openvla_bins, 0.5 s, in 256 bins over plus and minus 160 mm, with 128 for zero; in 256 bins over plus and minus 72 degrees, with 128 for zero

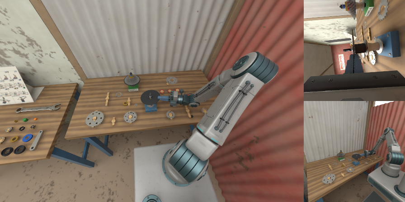R 53 -20 755, -97 -8 23, 13 63 77, 1. Base. Head -7 52. Camera 730, 0 -61 -79

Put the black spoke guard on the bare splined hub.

133 131 131 129 124 131 0 128 128 128 128 128
